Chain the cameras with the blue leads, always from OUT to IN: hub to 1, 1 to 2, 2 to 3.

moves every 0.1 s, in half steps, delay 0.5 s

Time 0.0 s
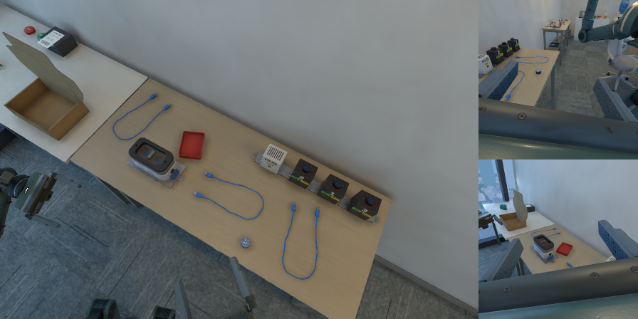C563 R490639261463507592588471538110e520710210 L385689306594506468467521408110e309727265

hold
Le485492500
Le465476501
Le452466500
Le452460500
Le454458500
Le461458500
Le465458501
Le469458500
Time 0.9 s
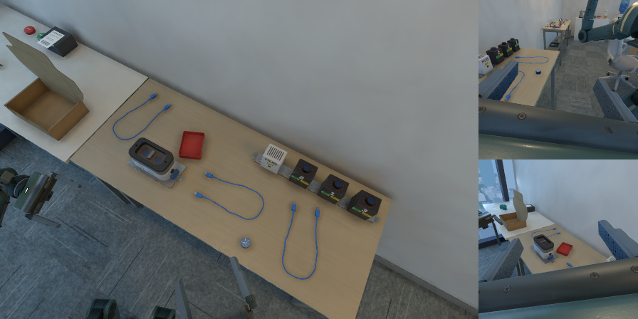C563 R490639261463507592588471538110e520710210 L386688306594506468467521408110e304722266

L498502501
hold
hold
hold
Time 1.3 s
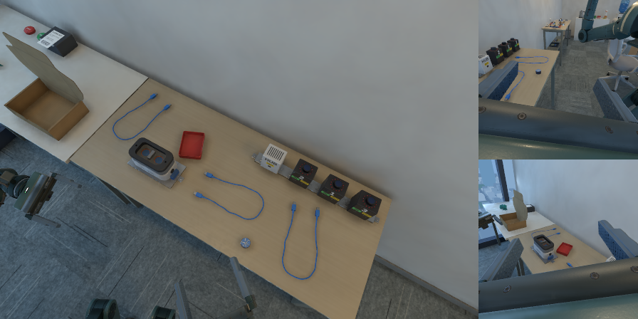C563 R490639261463507592588471538110e520710210 L386688306594506468467521408110e295713266

hold
B505500494
B515499485
B526499473
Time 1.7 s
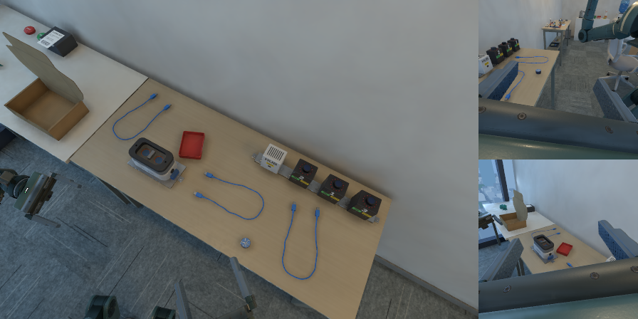C563 R490639261463507592588471538110e520710210 L385689306594506468467521408110e293710266

B537498463
B546497454
B553496446
B559495439
B564494434
